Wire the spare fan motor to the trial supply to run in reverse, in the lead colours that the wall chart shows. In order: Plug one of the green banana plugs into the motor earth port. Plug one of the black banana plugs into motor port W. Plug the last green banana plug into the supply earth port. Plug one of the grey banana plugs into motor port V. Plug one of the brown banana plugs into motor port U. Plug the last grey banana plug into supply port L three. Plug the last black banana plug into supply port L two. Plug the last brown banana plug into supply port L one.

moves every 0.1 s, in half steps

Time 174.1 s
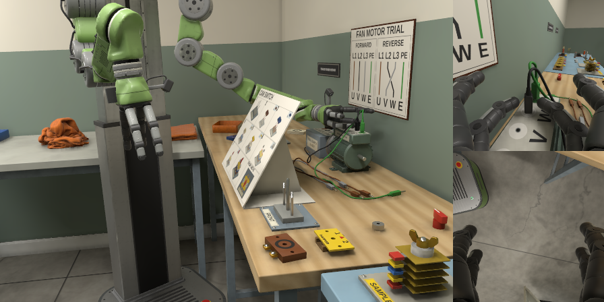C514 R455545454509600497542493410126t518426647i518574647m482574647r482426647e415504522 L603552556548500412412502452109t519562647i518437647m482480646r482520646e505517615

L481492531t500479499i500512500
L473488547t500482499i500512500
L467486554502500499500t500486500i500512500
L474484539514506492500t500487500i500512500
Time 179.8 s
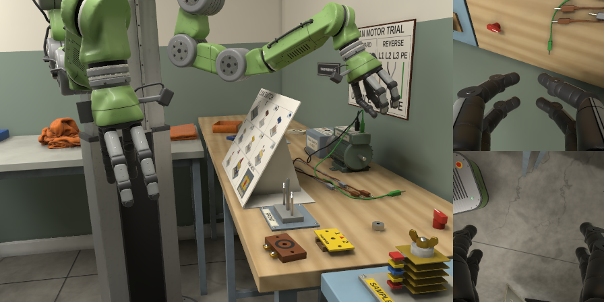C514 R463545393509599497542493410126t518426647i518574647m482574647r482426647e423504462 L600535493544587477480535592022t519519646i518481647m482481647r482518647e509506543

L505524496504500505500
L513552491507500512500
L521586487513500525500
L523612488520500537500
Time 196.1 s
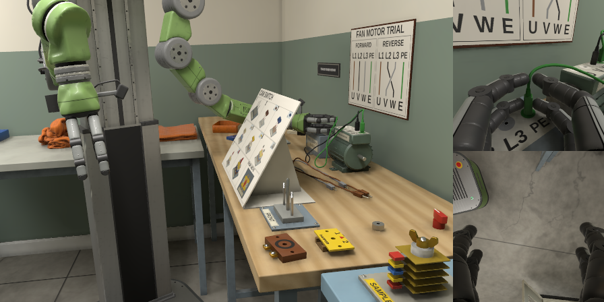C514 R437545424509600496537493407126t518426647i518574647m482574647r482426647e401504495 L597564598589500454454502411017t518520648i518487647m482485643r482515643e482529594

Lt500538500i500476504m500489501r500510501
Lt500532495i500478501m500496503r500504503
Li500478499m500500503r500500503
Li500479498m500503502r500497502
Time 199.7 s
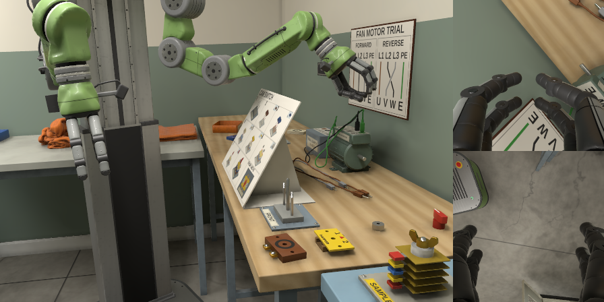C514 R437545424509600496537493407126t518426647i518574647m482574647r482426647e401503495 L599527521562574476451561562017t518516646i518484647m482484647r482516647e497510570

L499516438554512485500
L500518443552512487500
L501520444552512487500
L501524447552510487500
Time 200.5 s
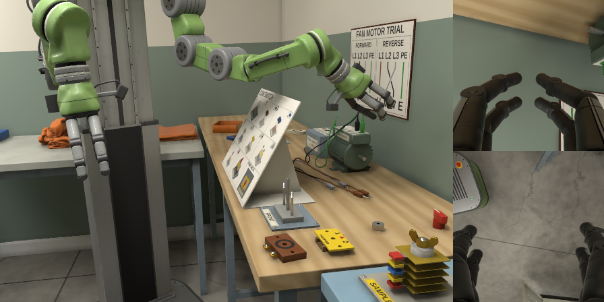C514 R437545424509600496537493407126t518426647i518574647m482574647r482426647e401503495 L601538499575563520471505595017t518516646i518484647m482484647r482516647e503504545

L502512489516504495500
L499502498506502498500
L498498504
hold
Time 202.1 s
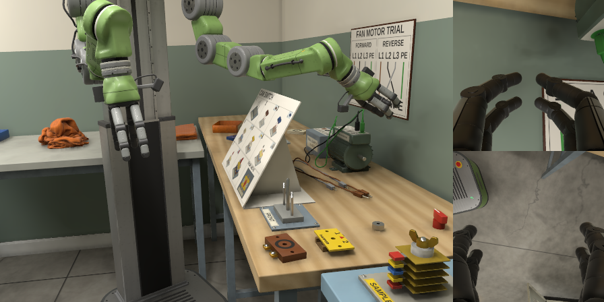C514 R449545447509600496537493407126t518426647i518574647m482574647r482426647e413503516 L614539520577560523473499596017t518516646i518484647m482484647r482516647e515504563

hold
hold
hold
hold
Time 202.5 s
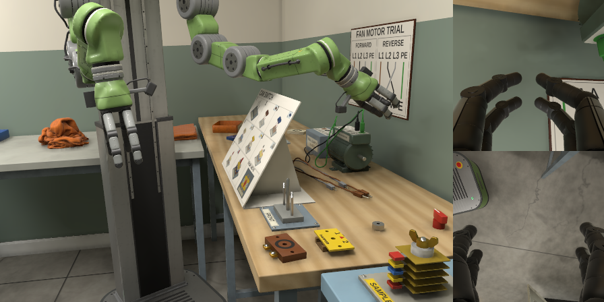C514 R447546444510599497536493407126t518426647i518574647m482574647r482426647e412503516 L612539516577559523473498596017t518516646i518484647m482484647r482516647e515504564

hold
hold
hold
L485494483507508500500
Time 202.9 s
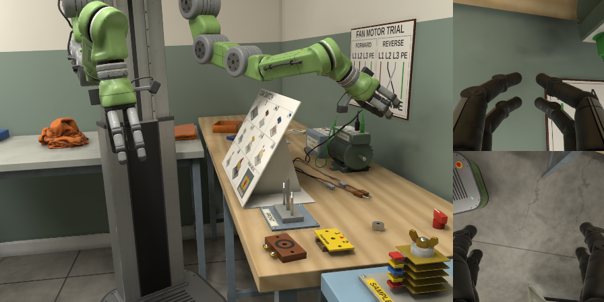C514 R448545445509600496537493407126t518426647i518574647m482574647r482426647e413503516 L613539518577560523473498596017t518516646i518484647m482484647r482516647e515504564

L476492478516520501500
L470494472526530501500
L468500466534536502500
L470506465538540507500
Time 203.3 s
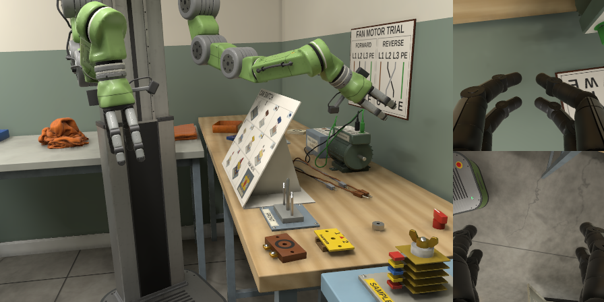C514 R448545446509599496537493407126t518426647i518574647m482574647r482426647e412503516 L607538511580557518492481598017t518516646i518484647m482484647r482516647e511505563

L475514469540540510500
L478520474539538513500
L480522480539536516500
L483526487540534520500
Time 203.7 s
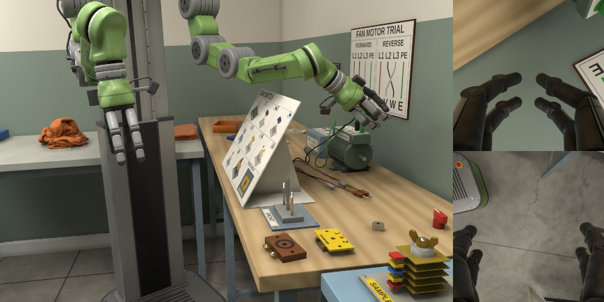C514 R448545445509600496537493407126t518426647i518574647m482574647r482426647e412503516 L603543505579560512521454586017t518516646i518484647m482484647r482516647e510504562

L482530493539530526500
L482536499537528530500
L481540501535526534500
L479544505531524539500
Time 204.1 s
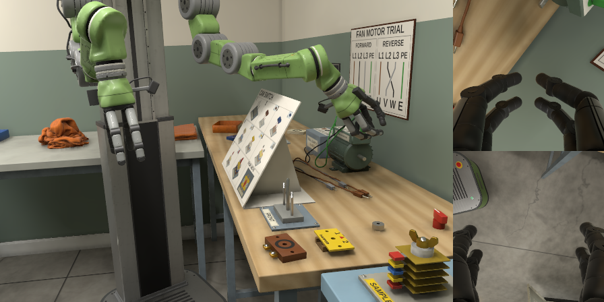C514 R448545445509599496537493407126t518426647i518574647m482574647r482426647e412503516 L599551504568572515549441564017t518516646i518484647m482484647r482516647e512500558

L476544508528522544500
L472546513524520547500
L466546518518520549500e536470481
Re502498496 L458546521512518551500e533486491
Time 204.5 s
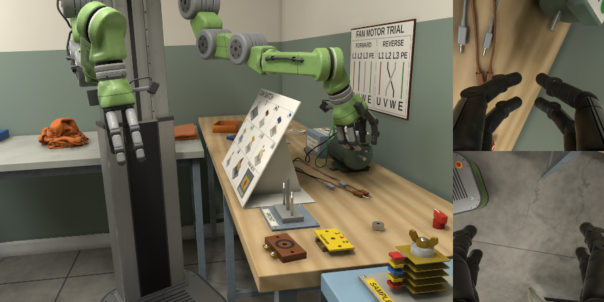C514 R448545445509599496537493407126t518426647i518574647m482574647r482426647e412504516 L592562506544588520576452544017t518516646i518484647m482484647r482517647e519494554

L449548525507516554500
L438546531503516555500
L431542531499516553500
L432536530496512545500
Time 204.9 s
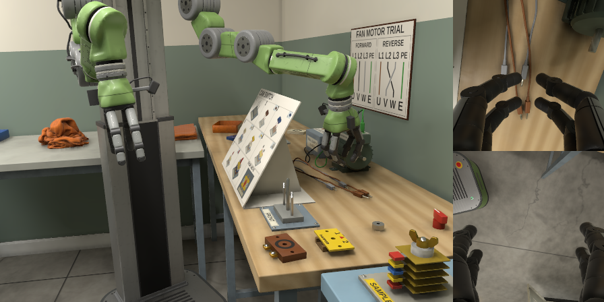C514 R448545445509599496537493407126t518426647i518574647m482574647r482426647e412503516 L579572511510597520593483532017t518516646i518484647m482484647r482517647e523493556

L441526524495508534500
L463514514497504520500
L486504508499502508500
hold
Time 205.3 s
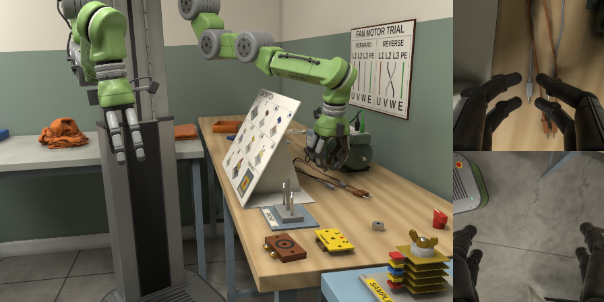C514 R448545445509599496537493407126t518426647i518574647m482574647r482426647e412503516 L571576514495598518596500528017t518516646i518484647m482484647r482517647e524493558

hold
hold
hold
L498496504
L496496505
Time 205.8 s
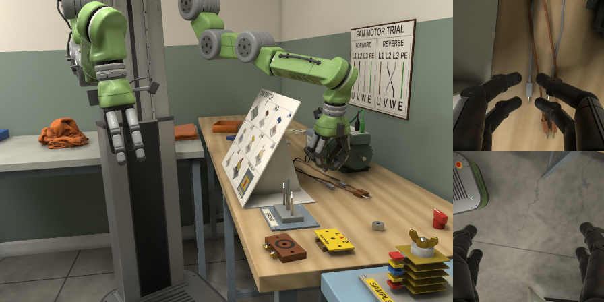C514 R448545445509600496537493407126t518426647i518574647m482574647r482426647e412503516 L571576514495598517596500528017t518516646i518484647m482484647r482517647e524493558

hold
hold
hold
Re502498496 L498514507e500516500
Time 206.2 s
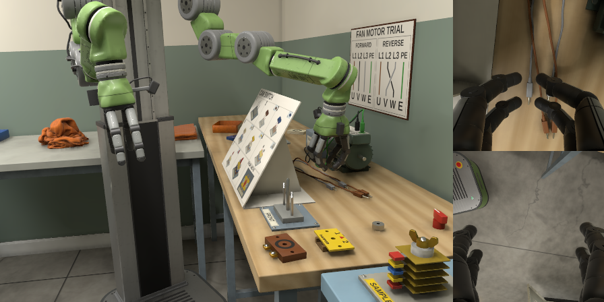C514 R448545445509600496537493407126t518426647i518574647m482574647r482426647e412503516 L571576514495598517596500528017t518516646i518484647m482484647r482517647e523493559

L498530511
L497540512
L499538508
L498532507
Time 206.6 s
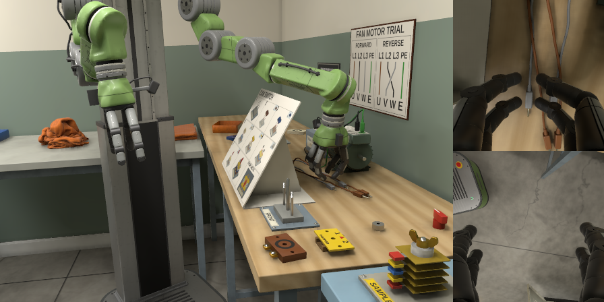C514 R448545445509599496537493407126t518426647i518574647m482574647r482426647e412503516 L571584516495598518596500528017t518516646i518484647m482484647r482517647e524498559

L496522505
hold
L498502504
hold
hold
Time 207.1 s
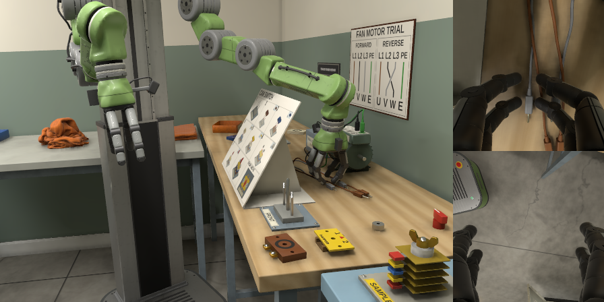C514 R448545445509599496537493407126t518426647i518574647m482574647r482426647e412503516 L571587516495598517596500528017t518516646i518484647m482484647r482517647e524499559

L498502501500502500500
L498506501500504500500
L498508501
L497508502
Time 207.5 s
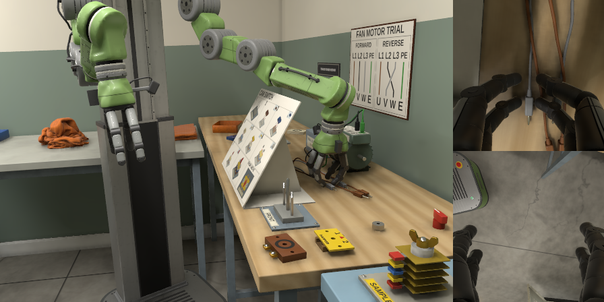C514 R448545445509600496537493407126t518426647i518574647m482574647r482426647e412503516 L571588516495598518596500526017t518516646i518484647m482484647r482517647e524499558

L498506504
L498504504
L497502502
L497502502
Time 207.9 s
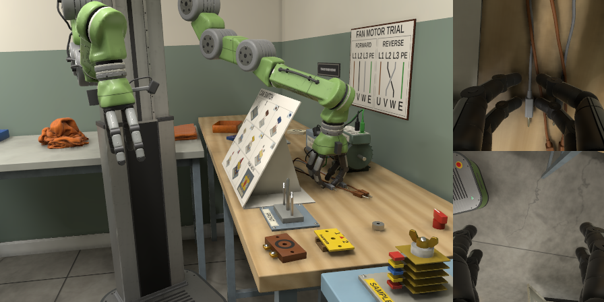C514 R448545445509599496537493407126t518426647i518574647m482574647r482426647e412503516 L571589516495598517596500526017t518516646i518484647m482484647r482517647e524499558

hold
hold
Lt500496500i500505500m500505500r500495500
hold
Lt500496500i500505500r500495500
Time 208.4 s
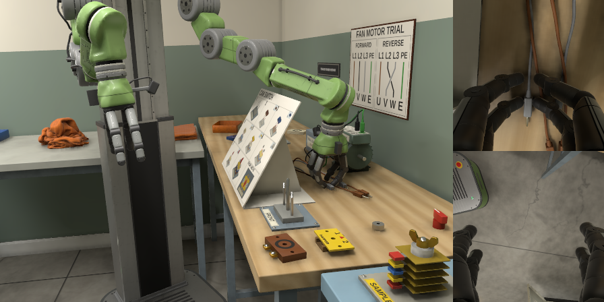C514 R448545445509599496537493407126t518426647i518574647m482574647r482426647e412503516 L571589516495598517596500526010t518513646i518487647m482487647r482513647e524499558

Lt500496500i500506500m500505500r500495500
Lt500496501i500505500m500501500r500499500
Lt500496501i500506500
Lt500495500i500506499m500500499r500500499
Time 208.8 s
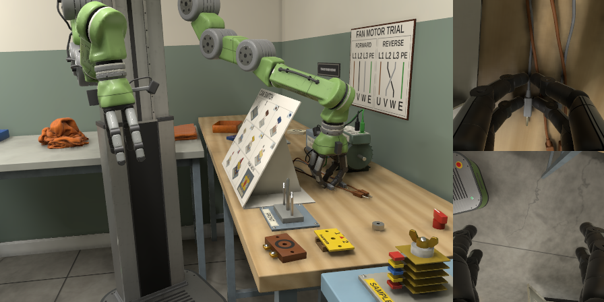C514 R448545445509599496537493407126t518426647i518574647m482574647r482426647e412503516 L571589516496598517596500526000t518509647i518493647m482487647r482513647e524499558

Lt500494500i500506500
Lt500494500i500506500
Lt500493499
L498496504t500493496i500510495m500507498r500493498
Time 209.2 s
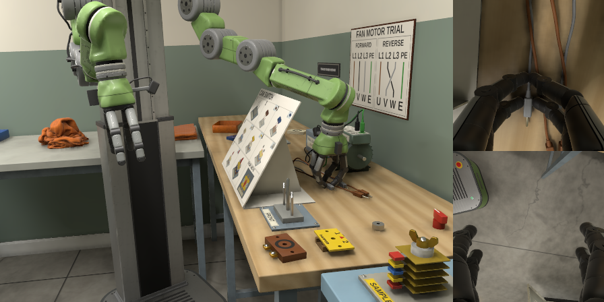C514 R448545445509599496537493407126t518426647i518574647m482574647r482426647e412503516 L571589516495598517596500526000t518506648i518494649m482487646r482513646e524499558

L496486505t500480488i500529482m500526488r500474488
L498472504t500468477i500545464m500542472r500458472
L497460502t500460468i500552448m500550457r500450457
L497462502t500461469i500551449m500549458
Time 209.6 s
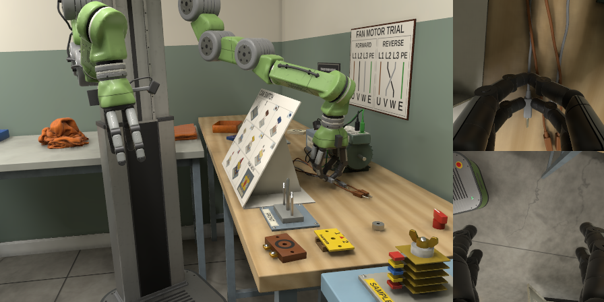C514 R448545445509600496537493407126t518426647i518574647m482574647r482426647e412503516 L571583516496598517596500526000t518503646i518495648m482490645r482510645e523498559

Lr500451458
Lt500465472i500549453m500547462r500453462
Lt500470478i500544463m500541471r500459471
L500498503t500476483i500537472m500535478r500465478
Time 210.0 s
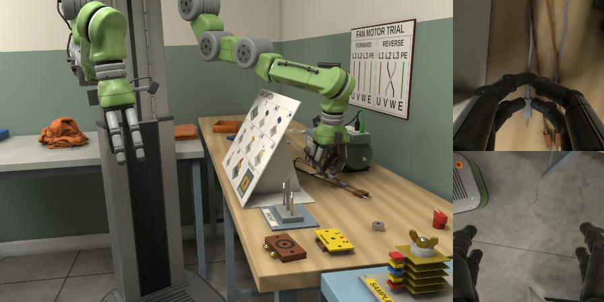C514 R448545445509600496537493407126t518426647i518574647m482574647r482426647e412503516 L571582516495598518596500526000t518503646i518495648m482489645r482510646e523498560

Lt500483489i500529481m500527486r500473486
Lt500489493i500520488m500518492r500482492
Lt500496497i500509495m500509497r500491497
Lt500499499i500504498m500505499r500495499
L497486502496496501500t500499498i500503498r500495498
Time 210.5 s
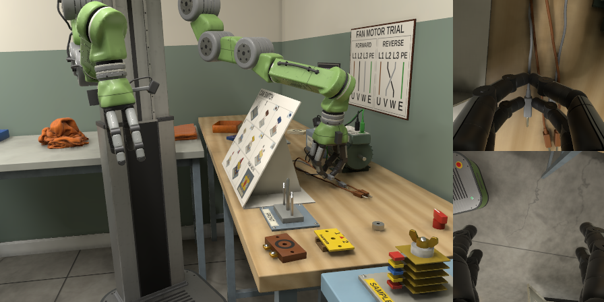C514 R448545445509599496537493407126t518426647i518574647m482574647r482426647e412503516 L571582516495598518596500526000t518506646i518495647m482488647r482512647e523498560

L496470501489488505500e497504517
L492448503481478511500e499512533
Re502500496 L489430508474470519500e499508546
L488422514471464524500
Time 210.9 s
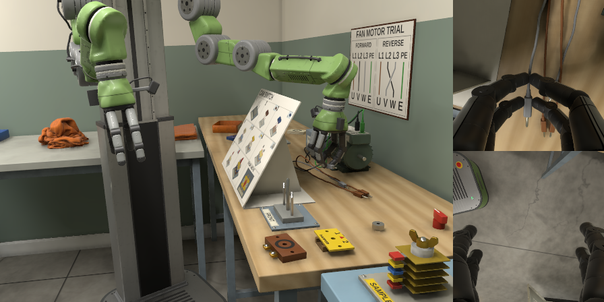C514 R448545445509600496537493407126t518426647i518574647m482574647r482426647e412503516 L569572516487599504591511539000t518507645i518494646m482488647r482512647e522499567

L487426517470462527500t500498499
L487434519471462529500
L487442522475462531500
L489448525478462534500e505496544
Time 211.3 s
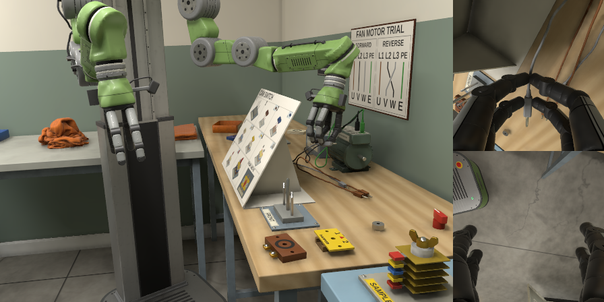C514 R448545446509600496537493407126t518426647i518574647m482574647r482426647e412503516 L567559519473594481576534555000t518507645i518494646m482488647r482512647e521496578

L490450527478462534500
L491454529479462535500
L492458533483462537500e503496538
L494462536484464539500e503508538
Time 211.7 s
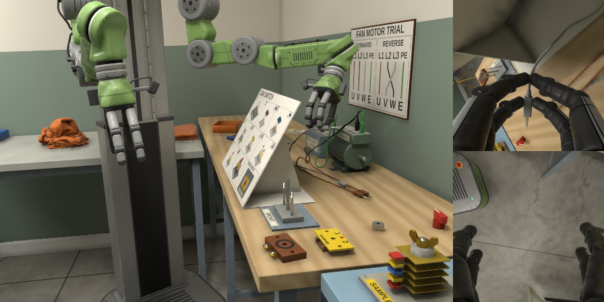C514 R448545445509600496537493407126t518426647i518574647m482574647r482426647e413504516 L565549523460581457548558566000t518507645i518494646m482488647r482512647e521496587

L498464534484464539500e500510534
L500468534486464538500e499510533
L502472536487466539500e498510531
L503474538490466540500e498512531
